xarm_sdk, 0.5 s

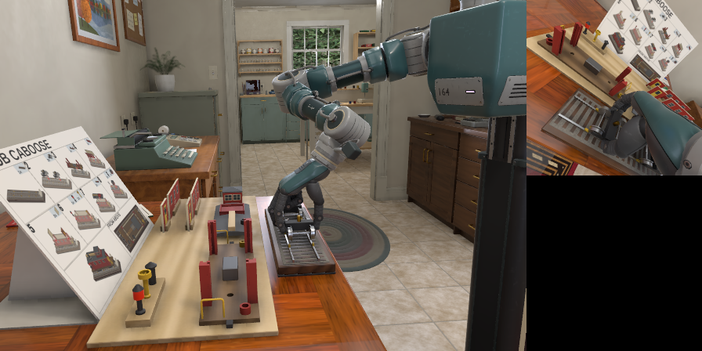R 469 -16 64, -1 -1 -100, 97 -23 -1, 54, tips 15 12 125, 24 81 125, 6 81 125, -10 42 56, -22 41 51. Base. Camera 764 716 358, -28 -93 -23, -96 29 -3
arm.set_servo_cartesian([469.4, -16.1, 63.7, -179.3, 0.6, 76.7])
arm.set_gripper_position(478)
arm.move_thumb(15.1, 11.9, 124.6)
arm.move_index(23.5, 80.8, 125.4)
arm.move_middle(6.4, 80.8, 125.2)
arm.move_ring(-10.4, 42.3, 56.1)
arm.move_little(-21.8, 41.3, 51.1)
base.move(0.0, 0.0, 0.0)

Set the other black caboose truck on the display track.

arm.set_servo_cartesian([468.9, -16.4, 61.1, -179.8, -0.4, 76.7])
arm.set_gripper_position(346)
arm.move_thumb(16.1, 30.7, 122.4)
arm.move_index(22.6, 71.0, 124.4)
arm.move_middle(6.3, 72.1, 123.4)
arm.move_ring(-10.6, 42.6, 55.7)
arm.move_little(-21.1, 40.4, 52.0)
base.move(0.1, 0.0, 0.0)
